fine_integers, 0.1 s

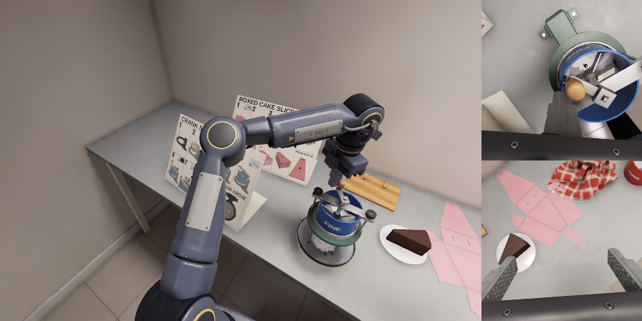R 518 -305 327, 41 -29 -87, -57 -82 0, 110. L 549 77 249, -1 0 -100, -59 -81 1, 0. Base. Head 35 42. Camera 42 48 722, 61 43 -67, 57 -82 0
51788,-30514,32690,27589,-8670,7355,11000,54936,7709,24941,29787,-9756,-97,0,0,0,0,6120,7315

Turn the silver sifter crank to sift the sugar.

51766,-30548,32685,27593,-8670,7353,10956,57234,3519,24910,29840,-9802,-28,0,0,2,3,6116,7315
